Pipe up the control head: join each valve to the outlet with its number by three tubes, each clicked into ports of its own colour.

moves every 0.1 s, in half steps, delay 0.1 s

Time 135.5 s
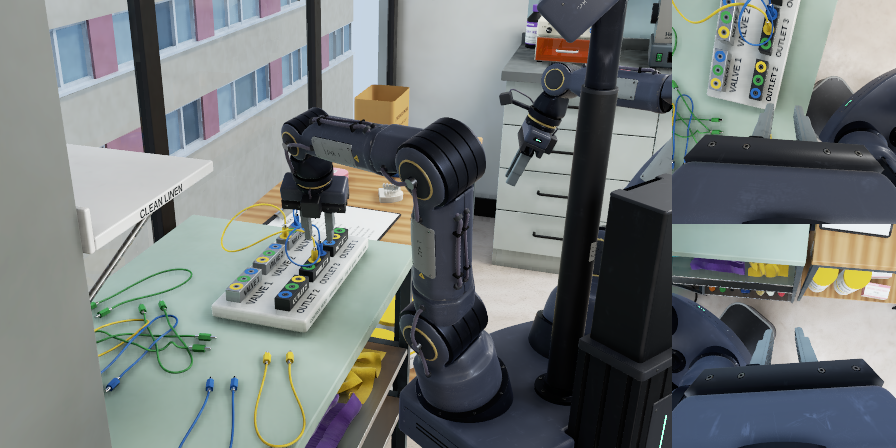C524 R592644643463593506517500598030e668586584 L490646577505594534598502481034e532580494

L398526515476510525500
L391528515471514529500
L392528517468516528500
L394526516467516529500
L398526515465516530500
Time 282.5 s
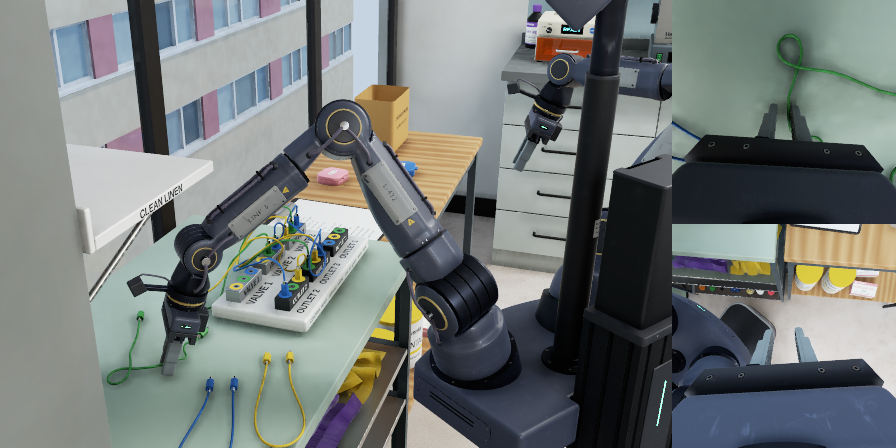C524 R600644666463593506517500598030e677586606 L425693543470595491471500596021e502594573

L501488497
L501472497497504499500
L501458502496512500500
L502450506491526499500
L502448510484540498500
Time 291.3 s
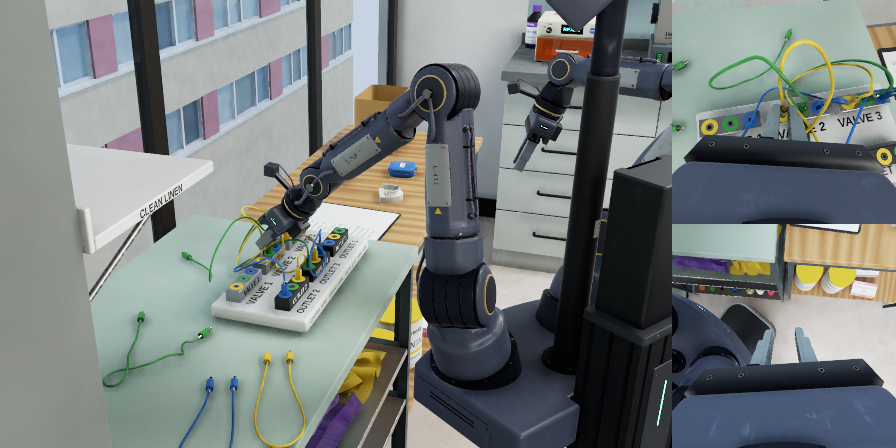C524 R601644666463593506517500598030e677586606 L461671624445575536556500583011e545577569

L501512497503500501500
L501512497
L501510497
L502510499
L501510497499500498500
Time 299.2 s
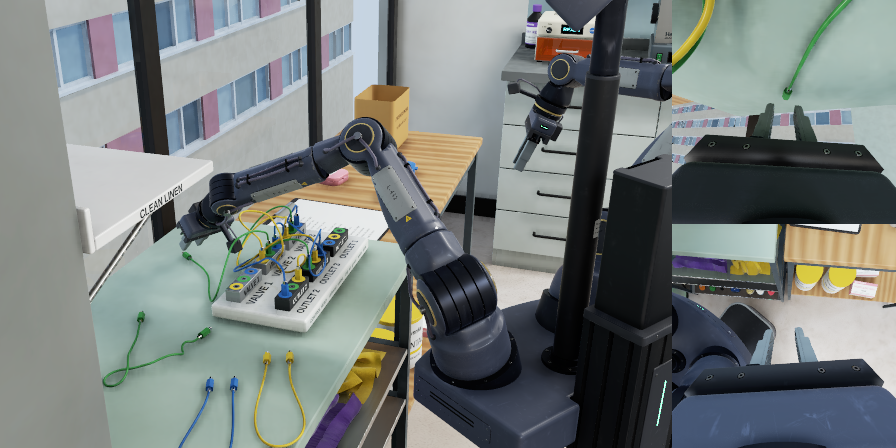C524 R600644666463593506517500598030e677586606 L416686654455572553424500435028e515613609

L493532503
L498528501
L502514499
L501504497
hold
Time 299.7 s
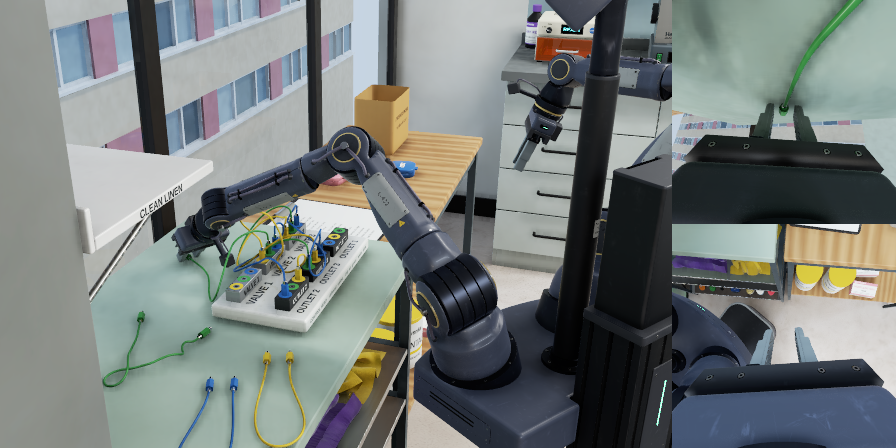C524 R600644666463593506517500598030e677586606 L415692655457572555421500438028e509617608

L501500497498500501472
hold
hold
hold
L498500496500500500500
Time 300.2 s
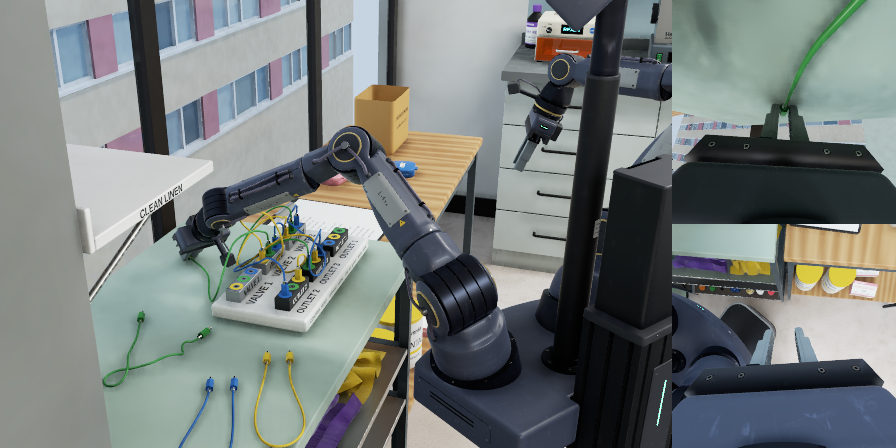C524 R601644666463593506517500598030e677586606 L415692655457572555421500439013e510617608

hold
hold
hold
L499478498
L499454498497504503500e513488499
L502428499491512510500e519480499
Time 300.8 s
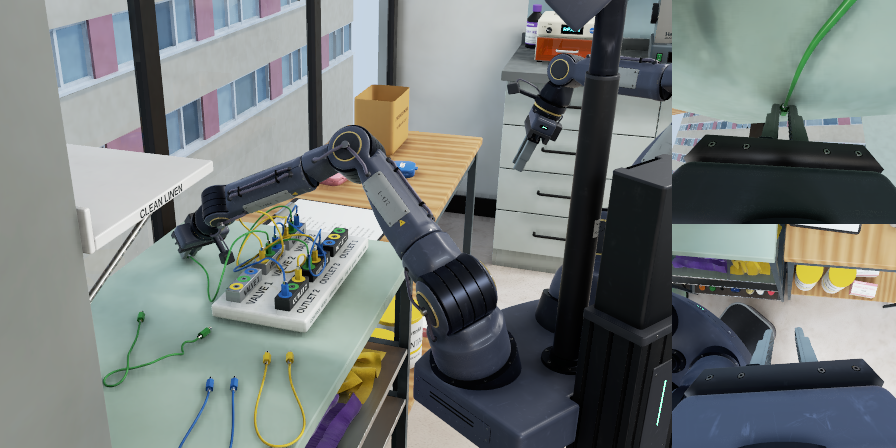C524 R600644666463593506517500598030e677586606 L415689655457572555421499439012e510617608

L503416497485520517500e524472494
L508408494481526523500e528464488
L516404487477530529500e535458485
L529412477474534530500e544452482
L541422468472536531500e552446478
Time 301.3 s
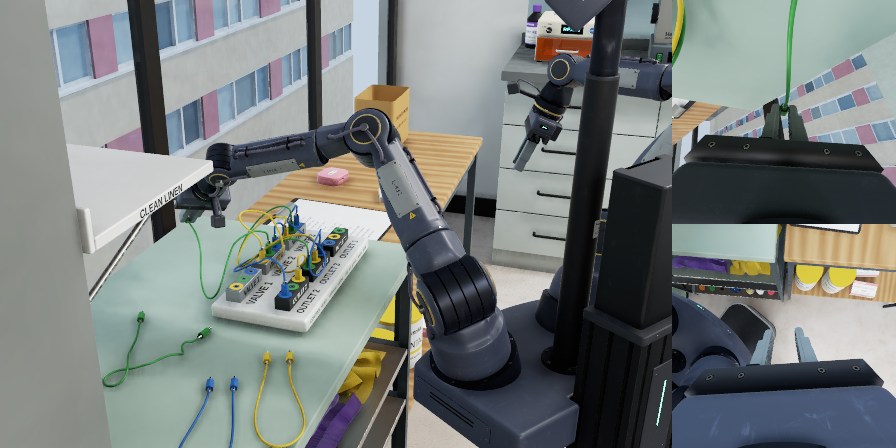C524 R600644666463593506517500598030e677586606 L417666653454572552412473460012e517608606

L551438461470538532500
L558454458470538532500
L560470456470536532500
L563480454467536531500
L563484454467538531500
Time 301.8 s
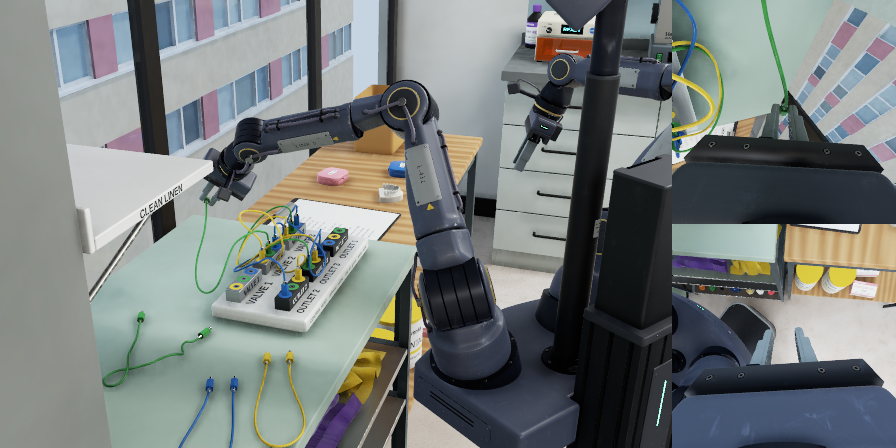C524 R601644666463593506517500598030e677586606 L432653643450572549419441503012e533592597

L561486455467538531500e556464453
L559488454467538529500e556470453
L561486455467538529500
L560486456467536529500
L561488453465536530500
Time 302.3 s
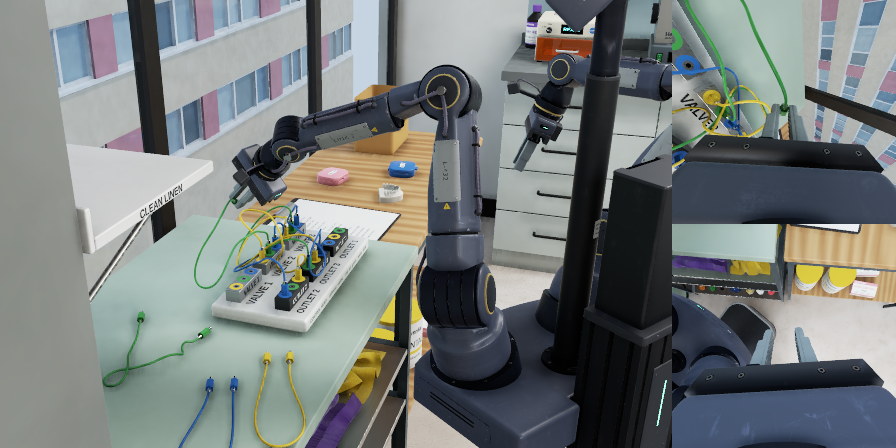C524 R601644666463593506517500598030e677586606 L449649631447571545448430549012e549582582

L561490453464536528500
L561492453464536528500
L562496452464538528500
L563502450463538526500
L563508448463536526500
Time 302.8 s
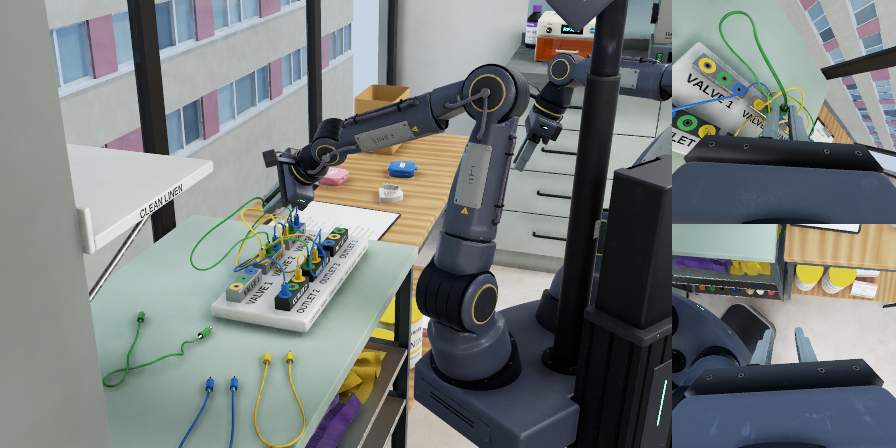C524 R601644666463593506517500598030e677586606 L466648618443571541490444582012e565578566

L566514446461536527500
L564520445463534526500
L562530441464534524500e555514440
L552544437465532521500
L535556438467530520500
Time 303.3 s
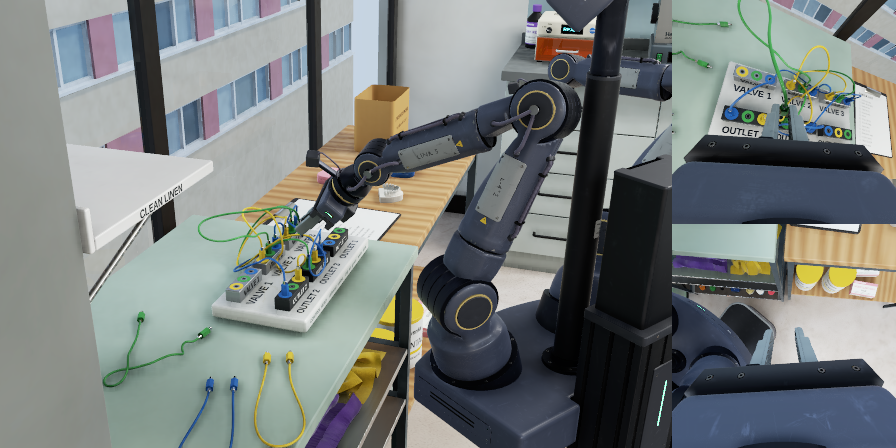C524 R601644666463593506517500598030e677586606 L484654603439570537530477593012e581580550

L501562452471526519500
L471558467478520514500
L457548479488510507500
L461530490
L476516495
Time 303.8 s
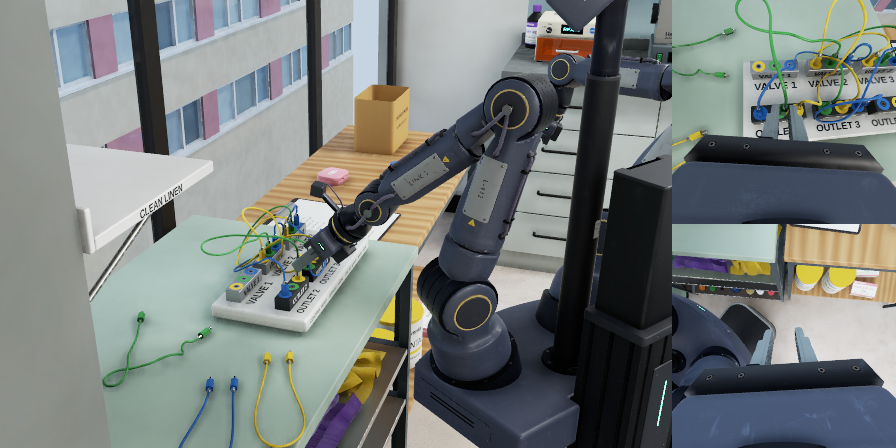C524 R601644666463593506517500598030e677586606 L480669594437570535548500588012e570576545

L490504498
L497500499500500500500
hold
hold
hold
L502508499
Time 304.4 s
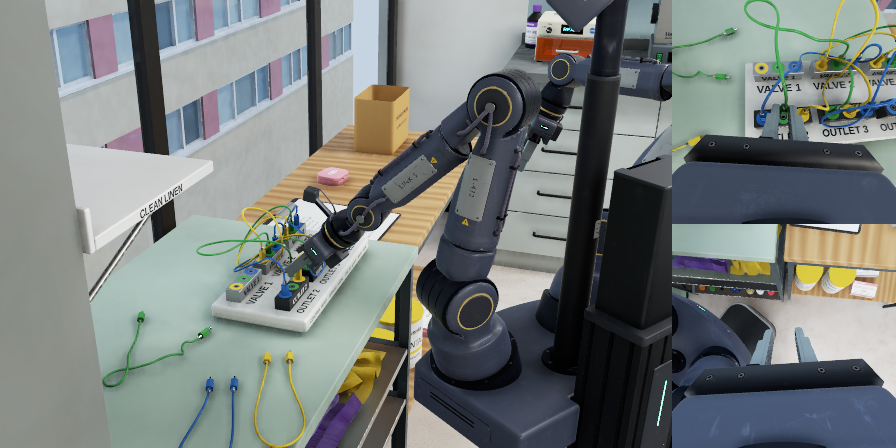C524 R601644666463593506517500598030e677586606 L478670593437570534548500588012e564575546

L503514501
L502514499
L502512499
L500512500
L499510498499500498500
